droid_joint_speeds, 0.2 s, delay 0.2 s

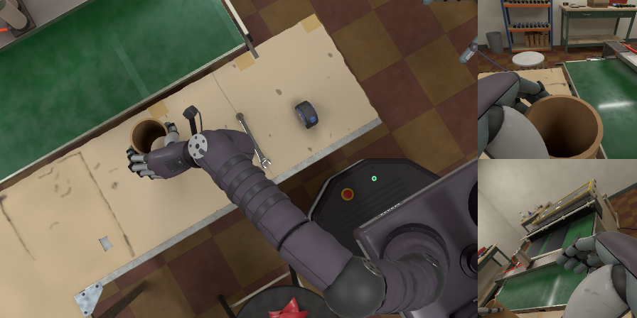R joints -44 -15 -30 117 47 29 0, 484 -65 475, 3 95 -31, 100 -4 0, 114, tips 15 -24 137, 21 109 141, 4 109 141, -13 110 136, -28 111 118. L joints 23 17 3 93 96 -43 -43, 625 543 256, 59 13 -80, 13 -99 -7, 78, tips 15 5 140, 20 -88 141, 4 -87 140, -13 -85 136, -28 -85 121. Torso joints 524. Camera 396 454 1420, 7 -5 -100, -50 -86 1

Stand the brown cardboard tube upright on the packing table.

[0.00, 0.00, 0.00, 0.00, 0.00, 0.00, 0.00, 0.00, 0.000, 0.000, 0.000, 0.000, 0.000, 0.000, 0.000, 0.000, 0.000, 0.000, 0.000, 0.000, 0.000, 0.000, 0.000, 0.20, 0.13, -0.12, -0.30, 0.13, 0.03, -0.08, 0.45, 0.000, 0.000, 0.000, 0.000, 0.000, 0.000, 0.000, 0.000, 0.000, 0.000, 0.000, 0.000, 0.000, 0.000, 0.000, 0.000]
